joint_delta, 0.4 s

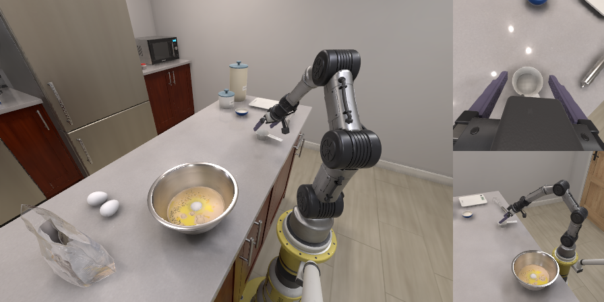R joints 58 -7 46 93 51 14 -63, 300 -403 63, 49 -43 -76, -66 -75 0, 80. Camera 44 423 509, 41 -71 -57, -87 -49 0

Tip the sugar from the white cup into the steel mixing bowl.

R509512326579329568674500
